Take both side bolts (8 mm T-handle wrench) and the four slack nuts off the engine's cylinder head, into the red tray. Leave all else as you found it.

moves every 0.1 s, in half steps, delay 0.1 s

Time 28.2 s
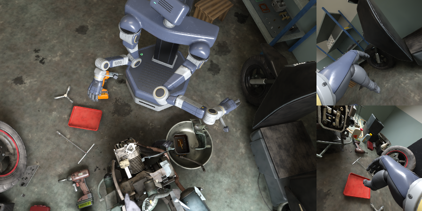C567 R434827394493598482465480408030t515525625i521569625m504569626r488570622l473572609e491825470 L639778360541586529425550457096t515512623i523394624m506394625r490460567l479461559e536771375

B506502435
B506502429
B507502425
B507502422
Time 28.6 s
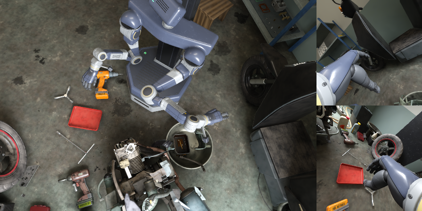C567 R421827415489598484447480418030t515525625i521569625m504569626r488570622l473572609e493825477 L615778340547586520418550473096t515512623i523394624m506394625r490460566l479461559e519771375

B507502421
B507502420
B507502420
B507502422
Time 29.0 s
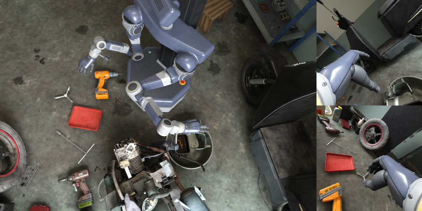C567 R412827442486598487429480433030t515525625i521569625m504569626r488570622l473572609e497825485 L582778323550586508414551493096t515512623i523394624m506394625r490460566l479461559e498771381

B507502426
B507502430
B506502435
B505502441
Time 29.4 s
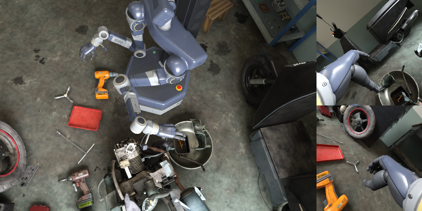C567 R410827469483598490415480450030t515525625i521569625m504569626r488570622l473572609e502825492 L549778314551586497415551513096t515512623i523394624m506394625r490460566l479461559e479771390

B505501448
B504501456
B503501465
B502501475
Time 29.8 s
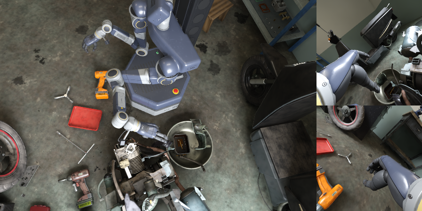C567 R412827486482598493409480464030t515525625i521569625m504569626r488570622l473572609e507825496 L526778313550586489418551525096t515512623i523394624m506394625r490460566l479461559e468771399

B501501485
B501501493
B503504492
B508511481
